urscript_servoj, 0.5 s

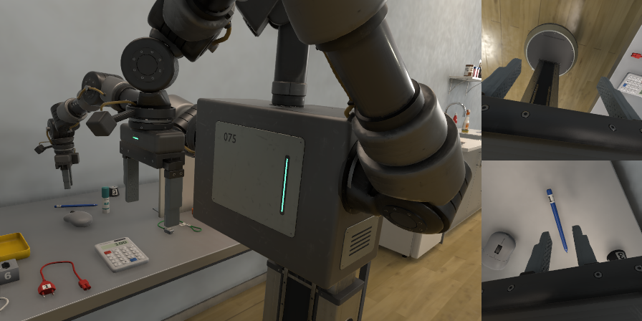R joints -32 108 -52 50 -15 57 -64, 168 -887 87, -6 3 -100, -46 -89 0, 31. L joints 135 -3 -92 116 -62 38 -141, 314 -39 305, 0 0 -100, 0 -100 0, 110. Torso joints 739. Base. Camera 572 415 503, -68 -69 -23, -72 69 7
servoj([-0.5514, 1.8886, -0.9074, 0.8763, -0.2620, 0.9932, -1.1185]) # right
rq_move(183) # right
servoj([2.3633, -0.0557, -1.6000, 2.0321, -1.0843, 0.6559, -2.4675]) # left
rq_move(0) # left
set_torso([0.739])
set_base([0.000, 0.000, 0.0000])

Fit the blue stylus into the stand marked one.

servoj([-0.8304, 1.8227, -0.6542, 0.8397, -0.2114, 0.9338, -1.0627]) # right
servoj([2.3629, -0.0541, -1.5998, 2.0341, -1.0840, 0.6552, -2.4670]) # left
set_base([0.000, 0.000, -0.0001])
